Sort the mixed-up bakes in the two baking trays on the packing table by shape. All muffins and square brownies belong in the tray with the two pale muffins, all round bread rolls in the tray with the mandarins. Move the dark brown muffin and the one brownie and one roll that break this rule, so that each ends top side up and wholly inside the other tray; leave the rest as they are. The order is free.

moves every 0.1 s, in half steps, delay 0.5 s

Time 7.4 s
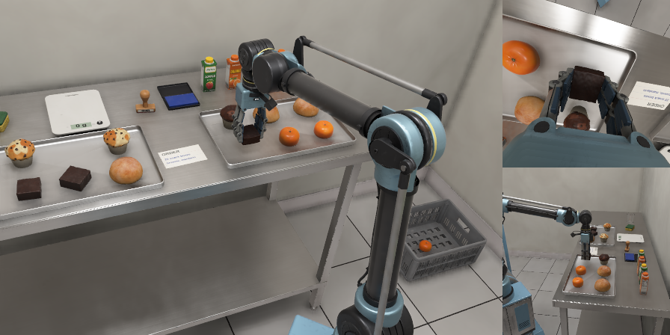C540 R522726560500600500408500460053

R495486497
R486474496
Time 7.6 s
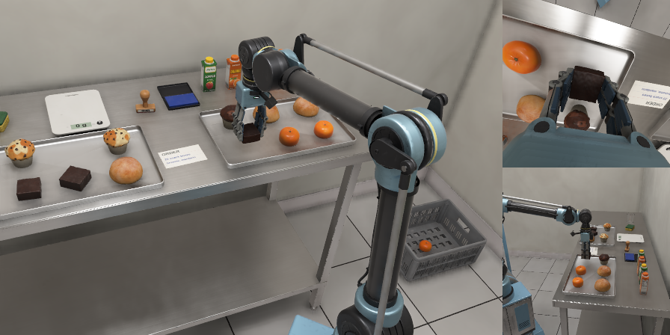C540 R522725560500600500408500460053

R466460489
R444450485
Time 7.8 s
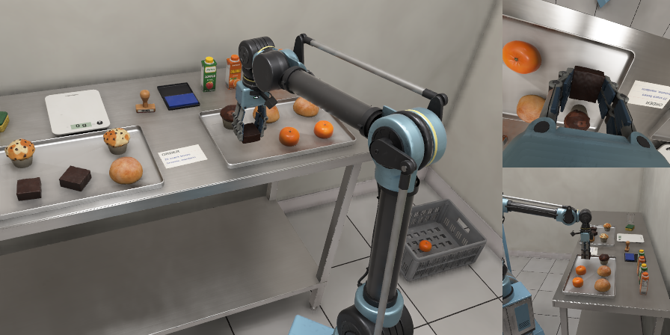C540 R523725560500600500408500460053

R419446480
R406450478
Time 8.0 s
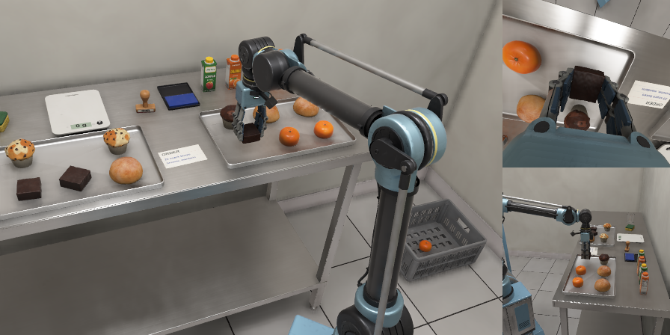C540 R522724560500600500408500460053

R396458474
R396462472
